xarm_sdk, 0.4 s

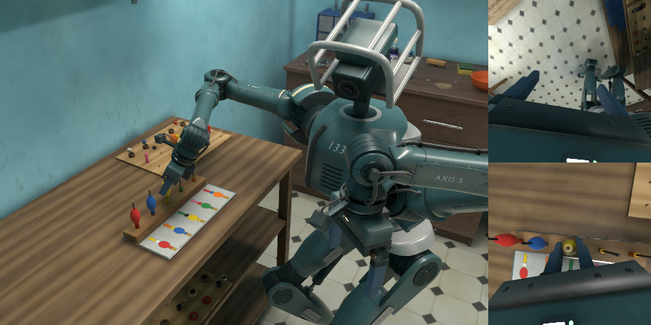R 497 -240 84, 42 -26 -87, -53 -85 0, 26. L 270 379 281, 0 0 -100, 0 -100 0, 110. Base. Camera 611 828 822, -27 -80 -53, -94 33 -2
right.set_servo_cartesian([496.8, -240.4, 84.2, 179.9, -29.7, -31.7])
right.set_gripper_position(200)
left.set_servo_cartesian([270.1, 378.8, 281.1, 180.0, -0.1, 0.1])
left.set_gripper_position(850)
base.move(0.0, 0.0, 0.0)

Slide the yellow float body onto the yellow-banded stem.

right.set_servo_cartesian([496.7, -240.2, 76.3, 180.0, -29.7, -31.7])
right.set_gripper_position(0)
base.move(-0.2, -0.1, 0.0)
